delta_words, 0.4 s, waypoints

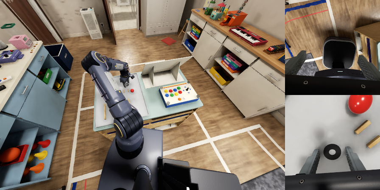R -156 739 617, 0 100 0, -43 0 -90, 54. L -466 379 -148, 0 100 0, 12 0 99, 110. Base. Head -83 57. Camera 755, 0 83 55, 100 0 0

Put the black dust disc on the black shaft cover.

R right 0 close 52 L right 0 B500500500 E501500
